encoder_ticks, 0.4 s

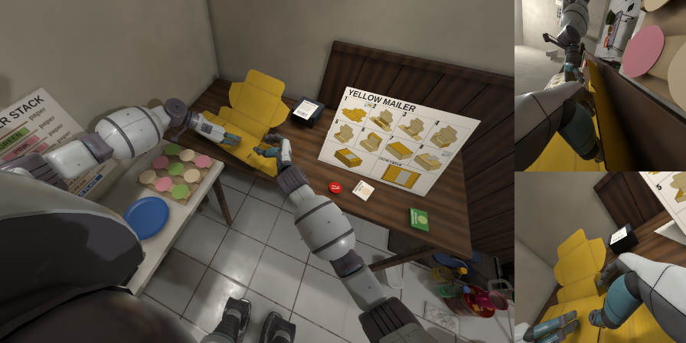R joints 26 13 -48 95 -10 -30 111, 651 189 861, 29 88 -38, 94 -33 -6, 55, tips 22 20 153, 30 95 154, 6 96 155. L joints 33 56 -38 83 115 -49 -129, 668 364 824, 63 -19 -75, 23 97 -6, 75, tips 21 -10 153, 30 -106 155, 6 -106 155. Torso joints 554. Base. Camera 111 22 1521, 51 18 -84, 34 -94 0
2345,2194,1507,3126,1936,1706,3311,55,22,20,153,30,95,154,6,96,155,2425,2686,1613,2998,3354,1490,582,75,21,-10,153,30,-106,155,6,-106,155,554,0,0,2048

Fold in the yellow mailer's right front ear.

2352,2205,1505,3133,1958,1699,3310,55,22,20,153,30,96,155,6,96,155,2426,2677,1612,2983,3360,1481,578,74,33,-11,153,31,-106,155,6,-106,155,553,0,0,2048
